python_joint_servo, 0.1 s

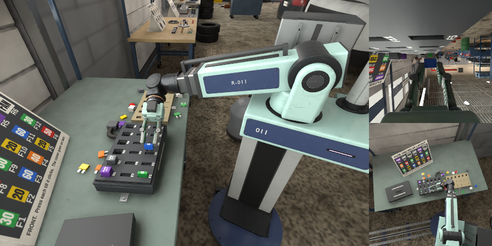R joints 84 74 17 16 61 -97 68, 289 -394 105, 84 34 -43, -39 92 -1, 28. Torso joints 709. Base. Camera 646 -88 537, -71 -35 -62, -44 90 0
arm.servo_j([1.469, 1.291, 0.017, 0.016, 1.066, -1.701, 1.179])
arm.gripper.move(0.028)
torso.move(0.709)
base.move(0.000, 0.000, 0.000)

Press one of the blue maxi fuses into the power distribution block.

arm.servo_j([1.467, 1.286, 0.018, 0.017, 1.071, -1.702, 1.189])
arm.gripper.move(0.025)
